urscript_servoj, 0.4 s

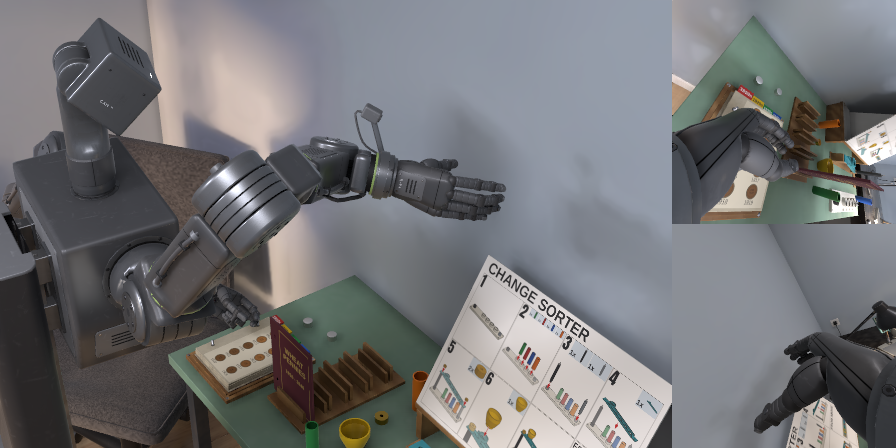R joints -7 142 24 133 -127 76 12, 508 -283 1395, 96 9 -27, 11 -99 5, 81, tips 13 -10 103, 18 89 104, 3 90 105, -11 90 102, -24 88 86. L joints -23 48 -16 95 130 -31 15, 354 219 854, 13 -99 -6, -76 -13 64, 15, tips 12 -26 105, 20 -53 106, 6 -53 105, -9 -34 55, -18 -33 50. Torso joints 829. Base. Camera -261 -1368 2208, 38 74 -56, 89 -46 -2
servoj([-0.1156, 2.4759, 0.4273, 2.3289, -2.2092, 1.3261, 0.2063]) # right
rq_move(0) # right
set_thumb([0.013, -0.010, 0.103]) # right
set_index([0.018, 0.089, 0.104]) # right
set_middle([0.003, 0.090, 0.105]) # right
set_ring([-0.011, 0.090, 0.102]) # right
set_little([-0.024, 0.088, 0.086]) # right
servoj([-0.3957, 0.8364, -0.2841, 1.6647, 2.2634, -0.5387, 0.2571]) # left
rq_move(208) # left
set_thumb([0.012, -0.026, 0.105]) # left
set_index([0.020, -0.053, 0.106]) # left
set_middle([0.006, -0.053, 0.105]) # left
set_ring([-0.009, -0.034, 0.055]) # left
set_little([-0.018, -0.033, 0.050]) # left
set_torso([0.829])
set_base([0.000, 0.000, 0.0000])

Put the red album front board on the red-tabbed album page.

servoj([-0.1169, 2.4761, 0.4272, 2.3282, -2.2101, 1.3257, 0.2067]) # right
servoj([-0.4074, 0.5531, -0.1390, 1.5753, 2.2507, -0.6811, -0.1939]) # left
rq_move(209) # left
set_little([-0.017, -0.033, 0.050]) # left
